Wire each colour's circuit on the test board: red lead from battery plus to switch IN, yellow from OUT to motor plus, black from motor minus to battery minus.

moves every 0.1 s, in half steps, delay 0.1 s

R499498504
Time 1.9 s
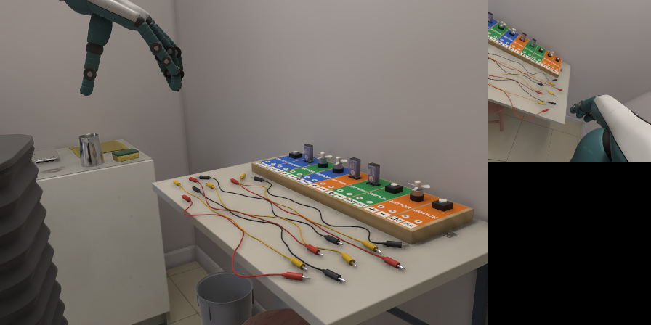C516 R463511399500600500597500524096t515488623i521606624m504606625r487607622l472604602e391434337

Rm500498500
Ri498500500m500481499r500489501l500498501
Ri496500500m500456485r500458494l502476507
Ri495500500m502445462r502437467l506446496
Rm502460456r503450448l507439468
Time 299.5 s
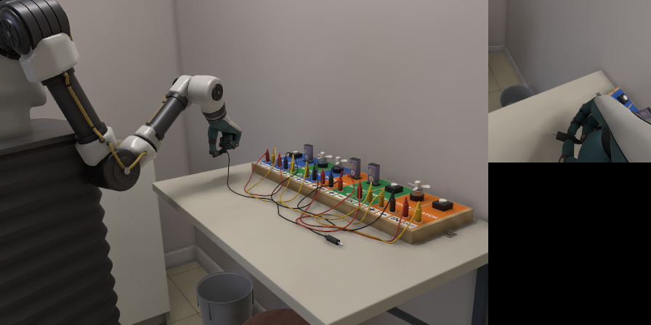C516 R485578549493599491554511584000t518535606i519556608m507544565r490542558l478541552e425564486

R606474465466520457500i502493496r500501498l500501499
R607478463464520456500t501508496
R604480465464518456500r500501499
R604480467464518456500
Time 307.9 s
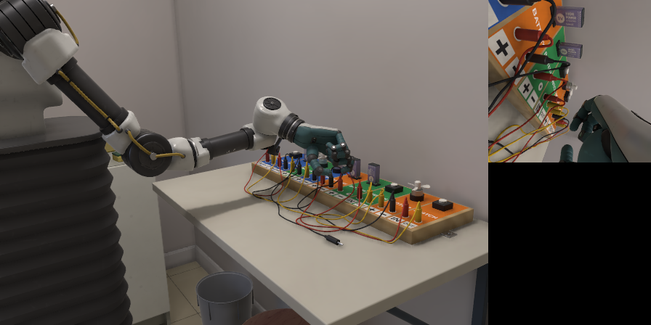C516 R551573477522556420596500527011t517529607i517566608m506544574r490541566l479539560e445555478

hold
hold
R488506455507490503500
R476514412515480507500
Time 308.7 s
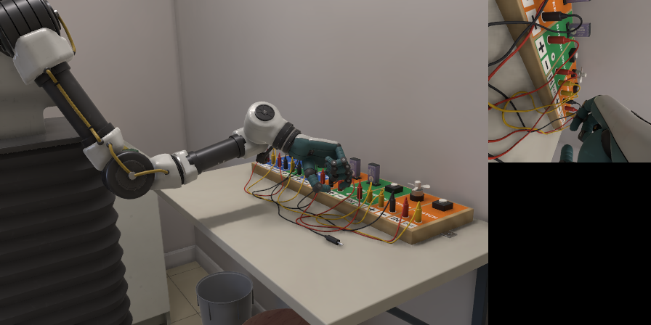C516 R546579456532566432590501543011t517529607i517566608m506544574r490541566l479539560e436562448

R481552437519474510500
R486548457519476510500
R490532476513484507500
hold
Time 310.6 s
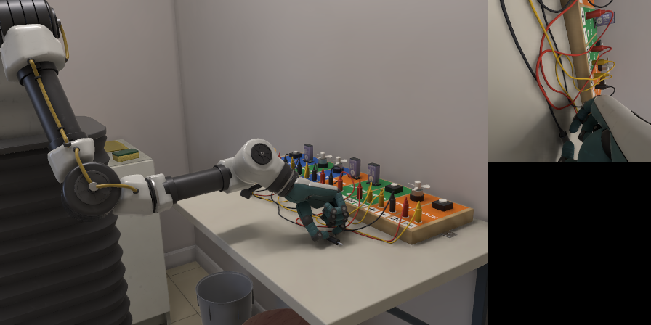C516 R542597444536577447582500557002t518535605i518560606m506544572r490541565l479539558e430560430

Rt500497502i500502502m500500502
Ri499504502
Rt500498501
Rt500499500
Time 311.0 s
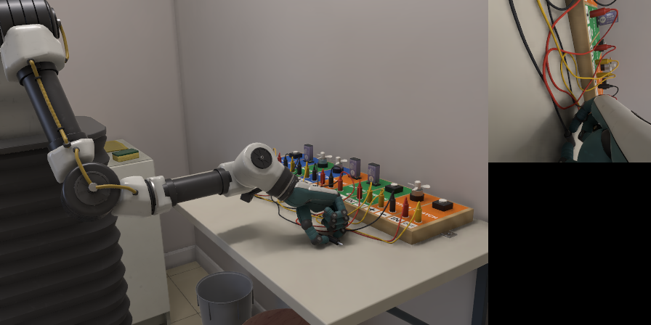C516 R542598444536577447582500557008t518531606i518563608m506543574r490540566l479539559e430560430

hold
Rt500505500i501495500
R498498502
Ri501495500
R498500502i500495500
Rt500499499i500498499m500500499
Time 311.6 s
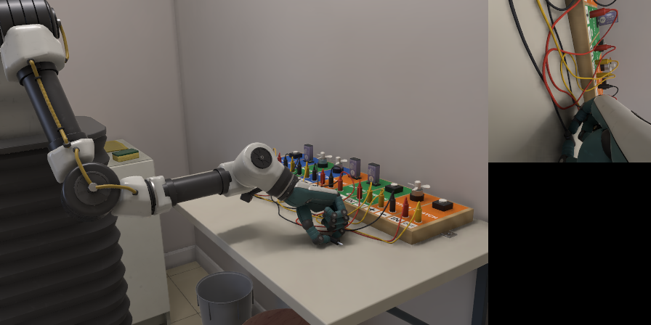C516 R542598444537577447582500557001t518535607i518559608m506543574r490540566l479539559e430560430

Rt501502497i501496497m500500497r500500498l500500498
Rt501505496i501494496r500500497l501500497
Rt501506497m500500497
Rt501507497i501493497m500500497r500500497l501501497
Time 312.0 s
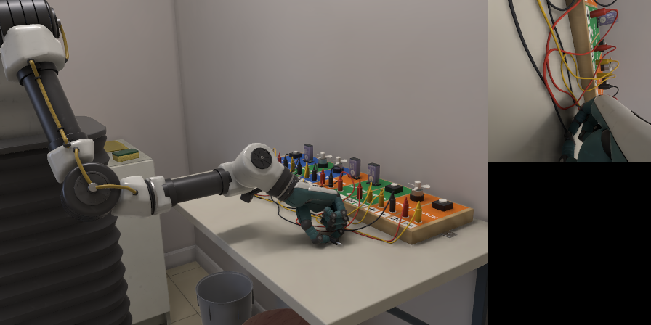C516 R542598444536577447582500557001t518534605i519557607m507544572r490540564l479539557e430560430

Rm500500497r500500497
R500494500500492500500m500500497l500500498
R500488500500478500500m500500497r500500497l500500498
R500486500500458498500t500506498i501494498m500500497l500500498
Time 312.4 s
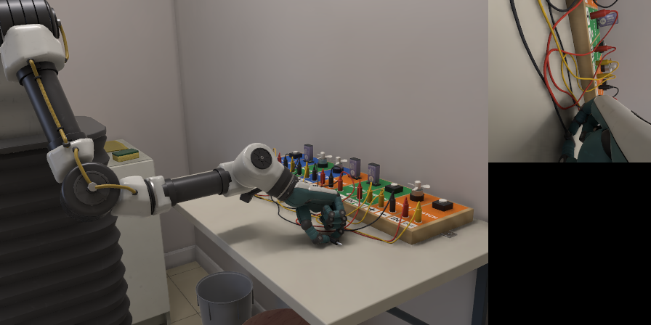C516 R542598444539577450579500562001t518534606i518557607m507544567r491540560l479540554e430559428

R500486502500442498500t500504499i501497499m500500497r499501497l500501498
R498492502500434500500t500505498i501496498m500500497l500501498
R500494502500434500500i501495497m500501498
R500496500500438500500t501506497i501494497m500501498r500501499l500501499
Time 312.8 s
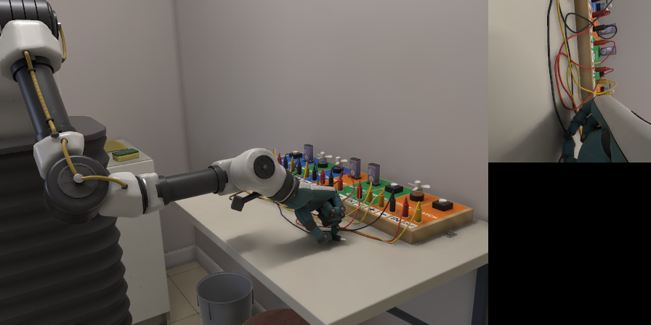C516 R543596445556577468549500587001t518535606i519557608m507544564r490541557l479541552e430552413

R500496502500442500500t501507496
R500496502500446500500i501493496r500501499
R500498502502450500500t500508496i501492496r500501499
R500504502502458500500
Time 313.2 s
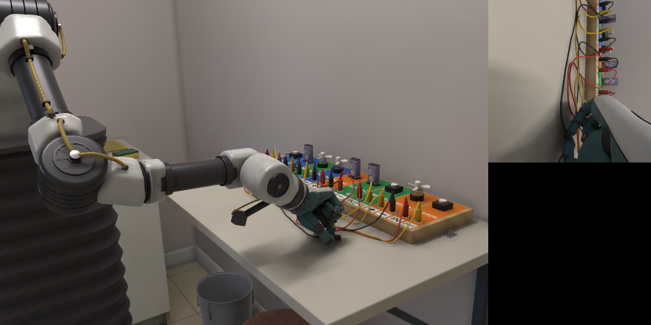C516 R543597445564576490515500599001t518534606i518557608m507545563r490542556l478541551e436542405

R500506502502468500500r500501499
R499504504500482500500t501507497i502493497
Rt501506497i501494497
Rt501505498
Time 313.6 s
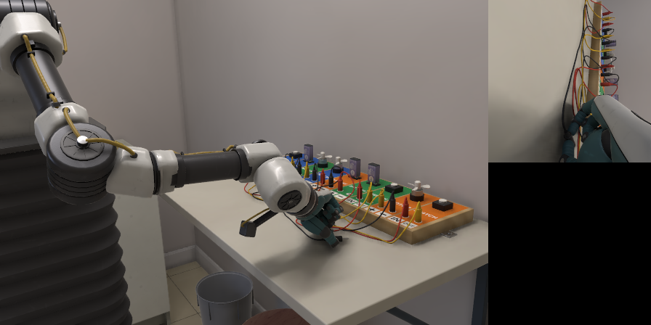C516 R544598446565576500500500600001t518534606i519557608m507545563r490543556l478541551e439539404

Rt500506497
hold
R498498502t500503499i500498499
R498496502t500499500i500501500
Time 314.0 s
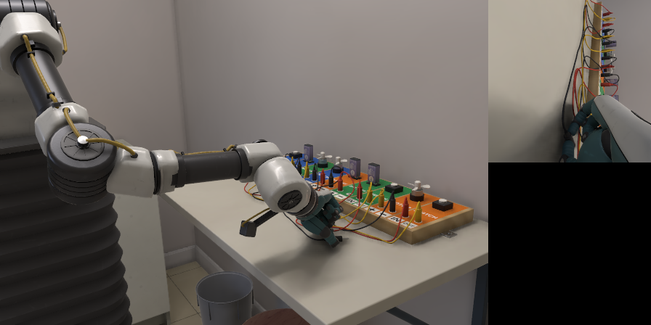C516 R544598446565576500500500600002t517534606i518557608m507545563r490543556l478541551e439539404

R498488502504506503500t500497500i500503500
R500478502509516504500t500495500i499505500
R500472502519532506500t500493502i499508500m500499504r500499504l500500502
R498476500525546509500t500497500i499506500m500498507l500499503
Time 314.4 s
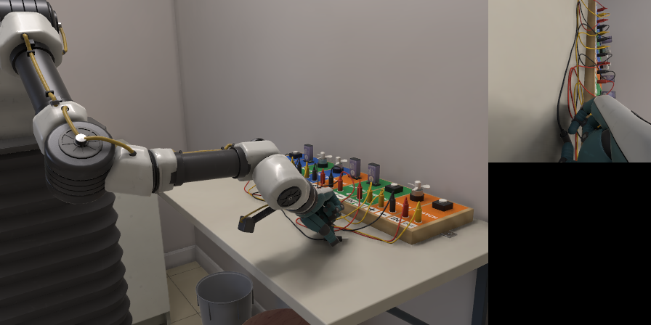C516 R544595446562579498515492599011t517528607i518564608m507544565r490542558l478541552e438538402

R498480500531554510500m500498507r500498507l501498506
R500482502533556510500m500500506
R499482504532558512500m500501505r500501503l500500503
R497482504532556512500r500500502l500500502
